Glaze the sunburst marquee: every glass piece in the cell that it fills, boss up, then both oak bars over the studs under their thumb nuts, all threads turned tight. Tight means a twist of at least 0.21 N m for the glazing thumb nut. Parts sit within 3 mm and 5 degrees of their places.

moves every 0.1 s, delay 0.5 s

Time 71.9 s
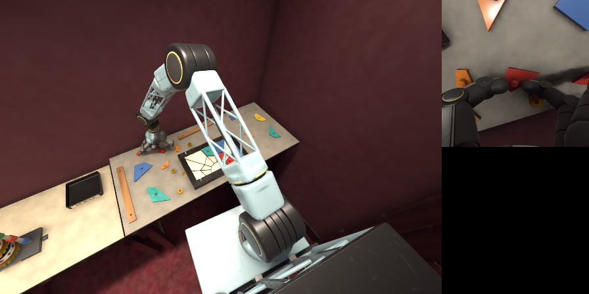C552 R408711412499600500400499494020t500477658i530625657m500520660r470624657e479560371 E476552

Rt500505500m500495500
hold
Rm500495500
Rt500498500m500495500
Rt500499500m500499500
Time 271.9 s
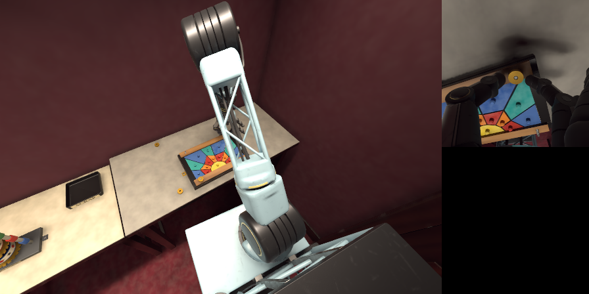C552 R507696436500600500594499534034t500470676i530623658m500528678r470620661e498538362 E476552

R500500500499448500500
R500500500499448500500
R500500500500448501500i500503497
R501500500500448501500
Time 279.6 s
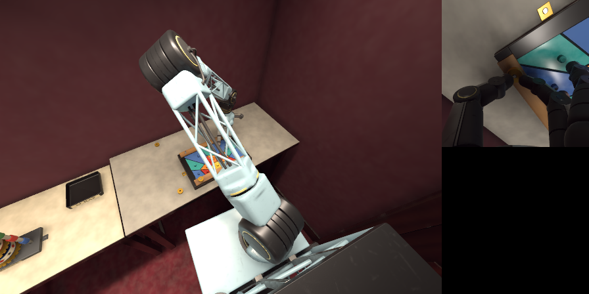C552 R507697436499600500493500400008t500485673i530595676m500516676r470595676e470552358 E476552

R499498500501462500500i500515489m500514502r500515489
R499498498500454500500t500493501i500507494m500508501r500511492
R500499499500453499500m500502501
R500500500500453499500m500499500
R500500500500452500500
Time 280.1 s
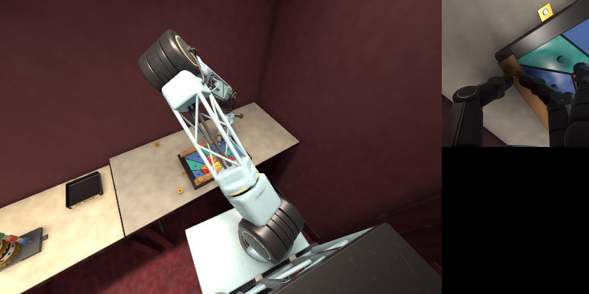C552 R507696436500600500499500400017t500479674i530614666m500519676r470611667e472550357 E476552

R500500500500451500500
R501500500500452500500r500502498
R500500500500452500500
R500500500500451500500
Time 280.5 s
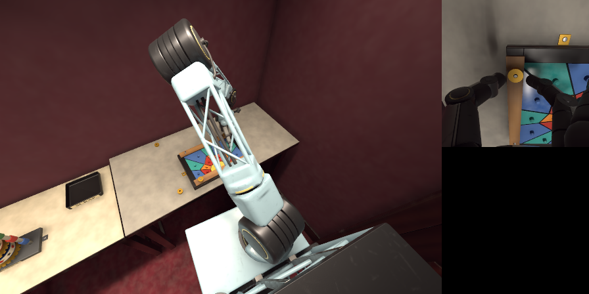C552 R506696436500600500563500422036t500470675i530624657m500529678r470624658e481545358 E476552

R501500500500450500500
R501499500500449501500
R501500500500449501500
R500500500500449500500
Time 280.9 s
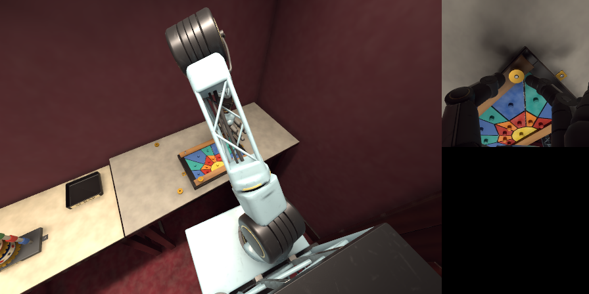C552 R507696436501600500599500485035t500470676i530625657m500528678r470623658e492540361 E476552

R500500500500449500500
R500500500500448500500
R501500500500447500500
R500500500500447500500
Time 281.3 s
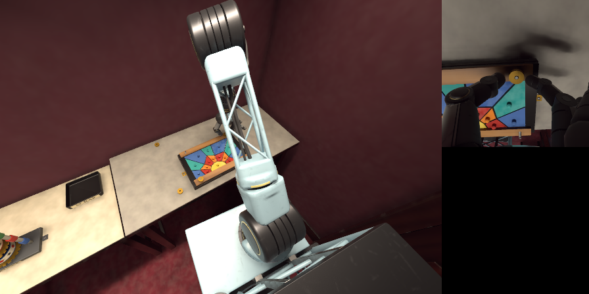C552 R507696436500600500581500559035t500470676i530625657m500528678r470623659e503537363 E476552

R500500500500447500500
R501500500500447500500
R501500500499447500500
R501500499499447500500
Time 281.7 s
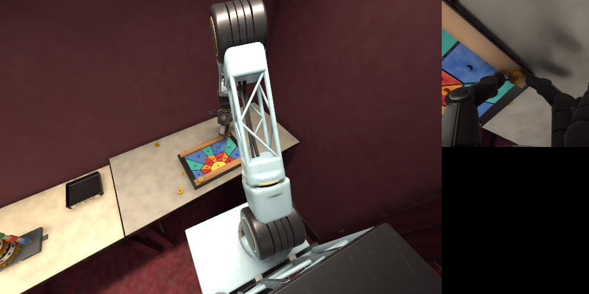C552 R506696436500600501515499599035t500470676i530625657m500528678r470623659e514536365 E476552

R500501500500448500500
R500501500500449500500
R500500500500449500500
R501500500499449501500
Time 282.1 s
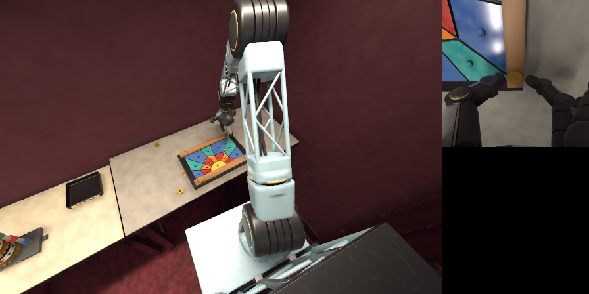C552 R506696436500600501438499578035t500470676i530625657m500528678r470623659e526536367 E476552

R501501499499450500500
R500502500500450500500
R499503500500449500500
R500503500500449501500
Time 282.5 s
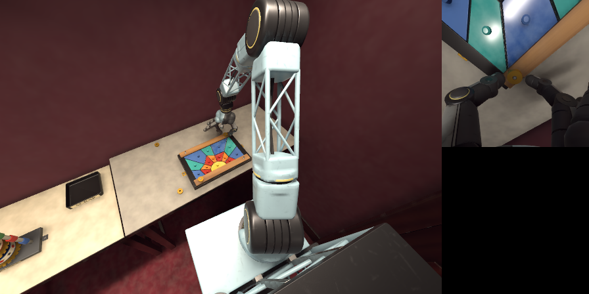C552 R506696436500600501400500510035t500470676i530625657m500528678r470623659e537537369 E476552

R500503500500450501500
R500503500500451500500
R499502500500452500500
R500502500500466500500
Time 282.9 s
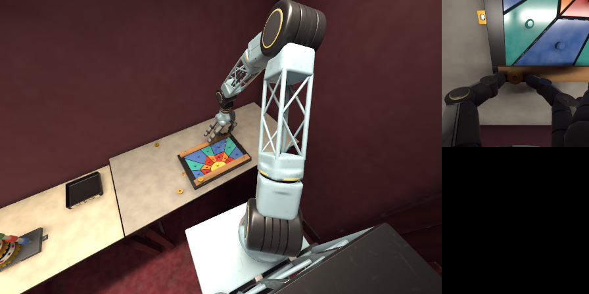C552 R507696436500600500422500437035t500470676i530625657m500528678r470623659e548540371 E476552

R500501500500486500500
hold
hold
hold
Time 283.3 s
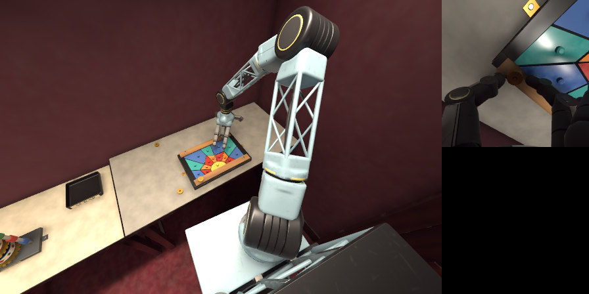C552 R506698436500600500488500401035t500470676i530625657m500528678r470623659e559546374 E476552

hold
Rt500502500m500498500r500502498
Rt500504500m500495500
hold
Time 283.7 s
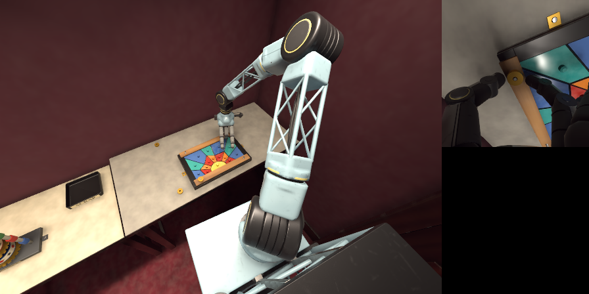C552 R506698436500600500510500400035t500470676i530625657m500528678r470623659e561547374 E476552

Rt500504500m500495500
Rt500504500m500495500
R500500500500503500500t500499500m500499500
R500500500500520500500t500508497i500497503m500487495r500501499
R500500500500539500500t500516494i500493506m500474489r500497502
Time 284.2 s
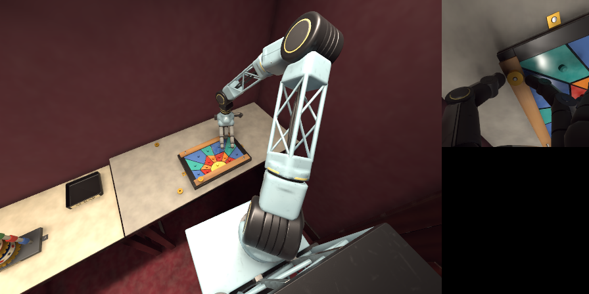C552 R506698436500600500509500400031t500472675i530625657m500526678r470622659e560547374 E476552

R500499500500548500500t500523490m500465483r500493505
R501499500500549500500t500522491i500492506m500468485r500492506
R501499500500549500500t500523491i500492506m500468485r500494504
R501499500500550500500t500522492i500492506r500498502
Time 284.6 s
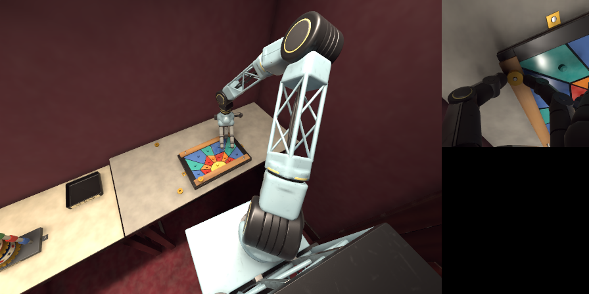C552 R506698436500600500503500400027t500473676i530625657m500524678r470622659e559546374 E476552

R500500500500551500500i500492505
R501504499500551500500t500515495i500492505m500474489r500502498
R502505500499552500500i500492505m500475488
R502505499499553500500t500512495i500492505m500474487r500498501
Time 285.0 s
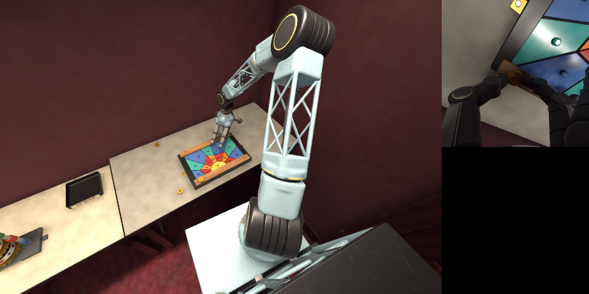C552 R506698436499600500437500422020t500476674i530617664m500520677r470610669e548541372 E476552

R502505499499553500500t500513494i500492504m500473486r500494503
R502505498500553500500i500495502r500493504
R501505498500554499500i500496502
R500505498499554499500i500496502r500494503
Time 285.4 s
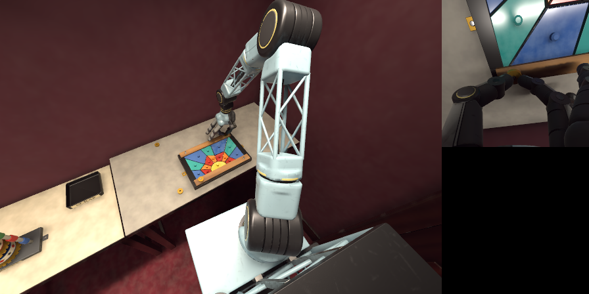C552 R506697437499600501401499489007t500484672i530607670m500514675r470608670e537538370 E476552

R500505497499553500500
R500505497500553500500
R499504497500554500500r500496501
R498504497499554500500
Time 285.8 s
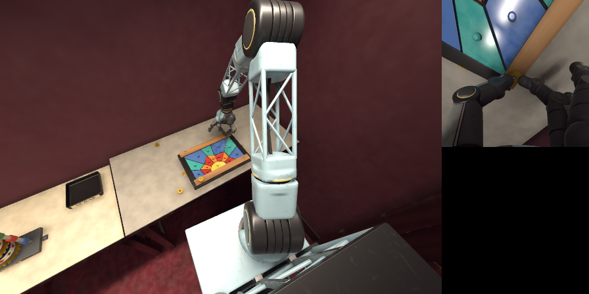C552 R507697437499600501424499565006t500485672i530599675m500514675r470603673e525536367 E476552

R498504497499553500500
R497504497500553500500
R496504498500553500500
R496504498499552500500
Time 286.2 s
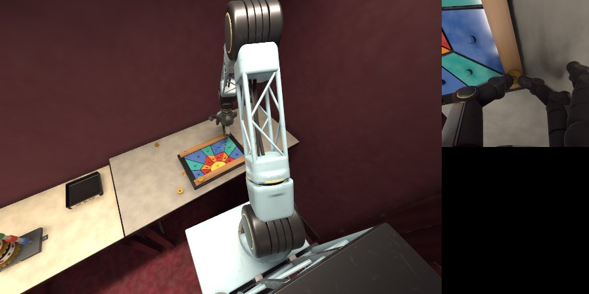C552 R507697437500600501496499600006t500485672i530595676m500514675r470598675e514536365 E476552

R496504499499551500500
R495504499500550500500
R495504499500550501500
R495504500499550501500
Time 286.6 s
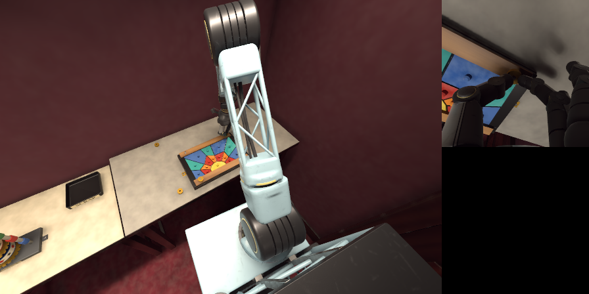C552 R507697437500600501570499571006t500485672i530595676m500514675r470595676e502538363 E476552

R495504500499549501500
R495504501500548500500
R496504501500547500500
R496504501500531501500
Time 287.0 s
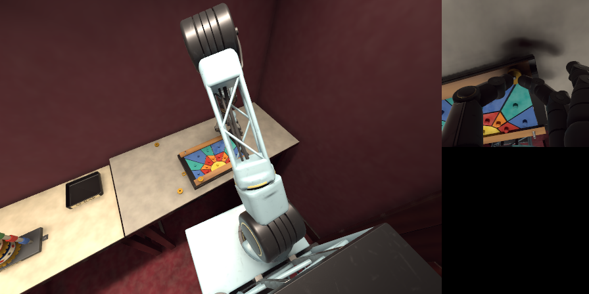C552 R507697436500600501600500501006t500485672i530595676m500515675r470595676e491541361 E476552

R496504501500512501500
hold
hold
R497504501500519501500
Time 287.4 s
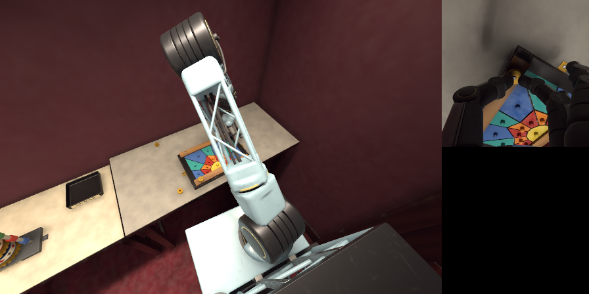C552 R507697436501600500574500432006t500485672i530595676m500515676r470595676e479546359 E476552

R497504501500539501500
R497504502500532500500
R497504502500514500500
hold
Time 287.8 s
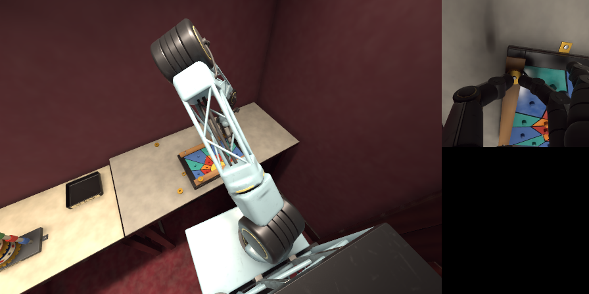C552 R507697436500600500558500419006t500485672i530595676m500515676r470595676e478547359 E476552

hold
R497504501501518501500
R497504501501538501500
R497504502500534500500
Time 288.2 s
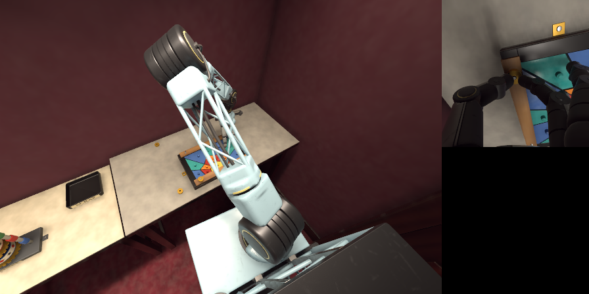C552 R507697436500600500522499402006t500485672i530595676m500515676r470595676e473550358 E476552

R498504502500515500500
hold
hold
R498503502500512500500
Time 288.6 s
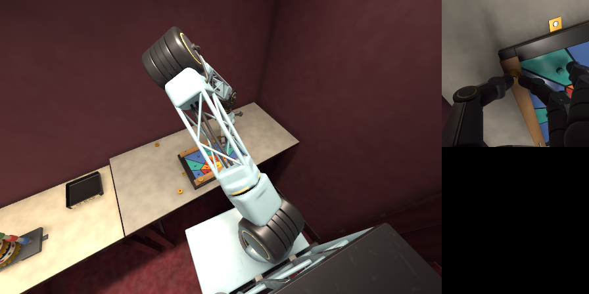C552 R507697436500600500502500400006t500485672i530595676m500515675r470595676e469552357 E476552

R498503502500523500500
R498503501500516500500
R498503501500506501500
R499503501500501501500
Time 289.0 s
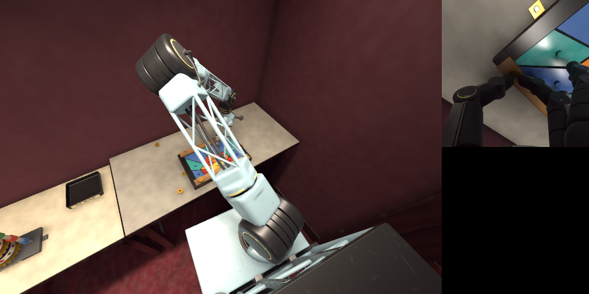C552 R507697436500600500479500402006t500485672i530595676m500515675r470595676e467553357 E476552

hold
hold
R498502501t500506497i500507496m500482491r500508497
R498500501t500494502i500517491m500499499r500516491
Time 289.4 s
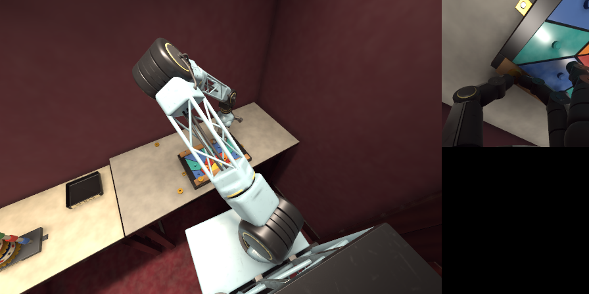C552 R507697436500600500458500409006t500485672i530595676m500515676r470595676e465556357 E476552

Rt500486503i500528482m500512502r500522487
R499499501500496500500t500484504m500515503r500519487
R500499500500480500500t500484504i500514489m500515503r500513490e506495500
R500498499500463500500t500493501m500507501r500510492
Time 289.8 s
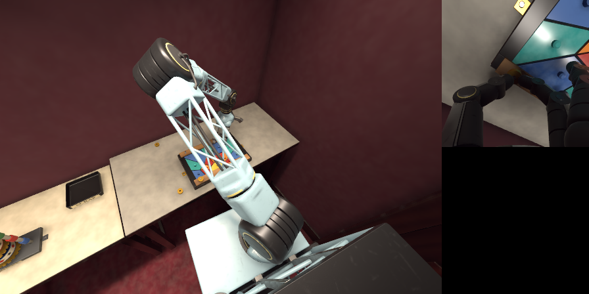C552 R507697436500600500458500409006t500485672i530596676m500515676r470596675e465555357 E476552

R501498499500455500500t500498500m500501500r500506495
R501499500500454500500
R501501500500454500500
R499502500500453500500
